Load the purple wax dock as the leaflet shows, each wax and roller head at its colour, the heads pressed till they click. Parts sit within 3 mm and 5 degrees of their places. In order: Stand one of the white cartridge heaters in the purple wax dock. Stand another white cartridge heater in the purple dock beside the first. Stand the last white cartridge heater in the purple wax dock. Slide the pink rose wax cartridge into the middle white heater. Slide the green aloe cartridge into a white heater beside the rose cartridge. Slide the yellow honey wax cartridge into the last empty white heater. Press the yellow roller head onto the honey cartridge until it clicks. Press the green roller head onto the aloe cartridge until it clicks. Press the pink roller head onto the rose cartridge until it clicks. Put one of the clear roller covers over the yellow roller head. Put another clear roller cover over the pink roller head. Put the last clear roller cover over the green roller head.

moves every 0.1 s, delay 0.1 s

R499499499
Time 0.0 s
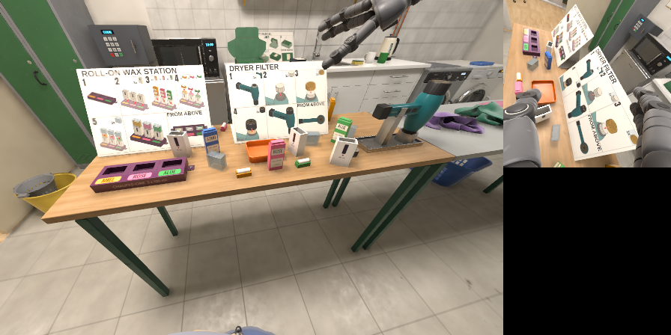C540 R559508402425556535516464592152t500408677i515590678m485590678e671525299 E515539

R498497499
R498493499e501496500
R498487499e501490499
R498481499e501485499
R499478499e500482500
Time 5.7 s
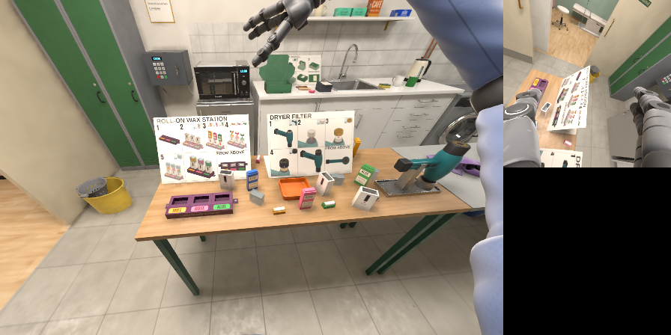C540 R493508410417556506482464592152t500408677i515590678m485590678e634525354 E494539

hold
hold
hold
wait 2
R497506496505496498500t500502500i500498500m500498500
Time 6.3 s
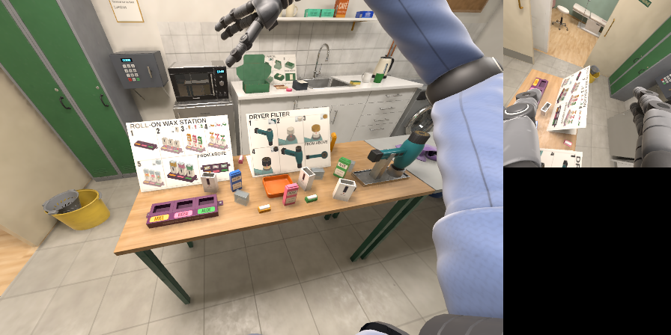C540 R484508410417556502478464591152t500408677i515590678m485590678e628525360 E492539

R495516493512492496500t500511500i500489500m500489500
R491530489521485493500t500512500i500488500m500488500
R489542486528479491500t500510499i500489499m500489499
R487549484531475490500t500508499i500490499m500490499
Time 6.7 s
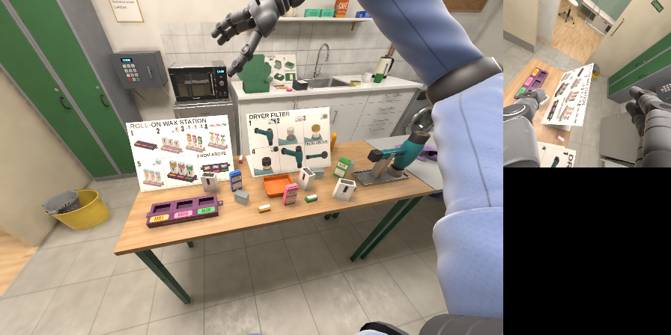C540 R482517407421561502461448576137t500419677i515579679m485579679e628525360 E492539

R487551483532473489500t500506500i500489500m500489500e500500500
R487553483532471488500t500506500i500488500m500488500e497497501
R486552482531469488500t500507500i500488500m500488500e493496503
R486552483529468488500t500507500i500488500m500488500e490497505
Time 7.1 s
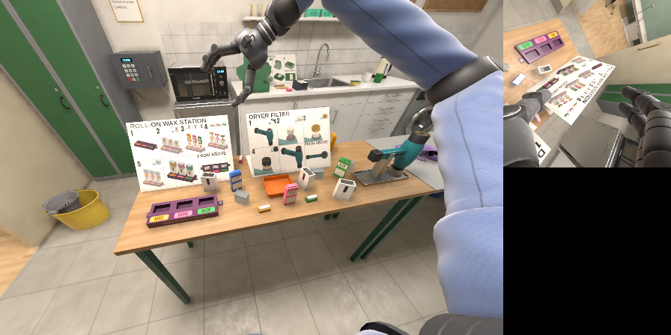C540 R477540400430571502431432525114t500428677i515565678m485565678e627524361 E492539

R487553483529467488500t500508500i500488500m500488500e488498506
R487552483527467488500t500508500i500488500m500488500e487499507
R487552482526465488500t500509500i500488500m500488500e483497508
R486552483524464488500t500510500i500488500m500488500
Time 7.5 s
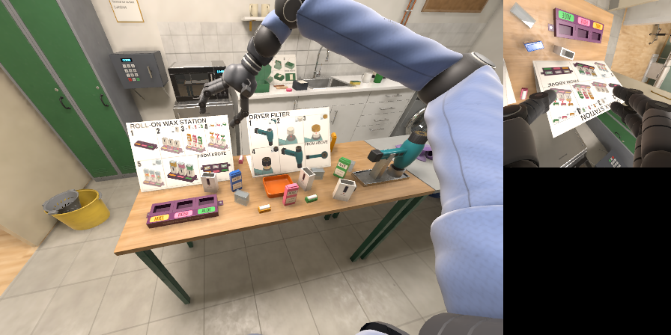C540 R472563393442581502424447462090t500438677i515550678m485550678e621523363 E492539

R486552483523463488500t500510500i500488500m500488500
R486552484522463488500t500509500i500488500m500488500
R487552483521462488500t500511500i500495500m500495500e472500512
R487549485518464489500t500512500i500496500m500496500e472499511
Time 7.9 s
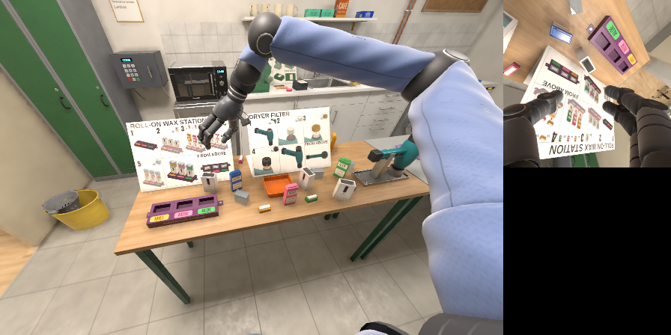C540 R467586387455589502453478415064t500450677i515536678m485536678e610522368 E492539

R488544487514468490500t500512500i500498500m500498500e474499510
R490532491509478493500t500503499i500496499m500496499e480502508
R493521494505487496500t500514496i500487497m500487497e487506506
R497510497t500503500i500499500m500499500
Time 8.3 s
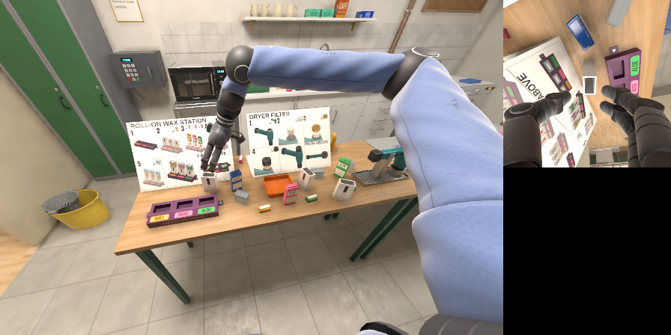C540 R463603382465593502490499401049t500461676i515532678m485532678e600522372 E492539

R499502498501499500500t500513498i500492499m500492499
R499498499t500498502i500506502m500506502
Ri500505501m500505501
hold
